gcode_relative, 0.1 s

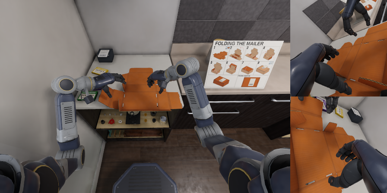R 529 -65 111, 8 3 -100, 68 72 8, 55, tips 15 10 125, 21 79 126, 4 80 125, -12 80 122, -27 83 109. L 510 143 129, 28 -28 -92, -59 71 -40, 92, tips 15 6 125, 21 -100 125, 4 -101 126, -12 -100 122, -27 -97 106. Base. Camera 110 -1 554, 63 -1 -78, -2 -100 0

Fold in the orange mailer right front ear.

T1 G91 G1 X-14.9 Y-14.8 Z3.2 A0.8 B-0.7 C-3.8 S36.7
T1 M100 (thumb) 0.0 2.4 0.1
T2 G91 G1 X1.3 Y-19.3 Z-6.7 A2.6 B2.1 C-2.0 S91.8
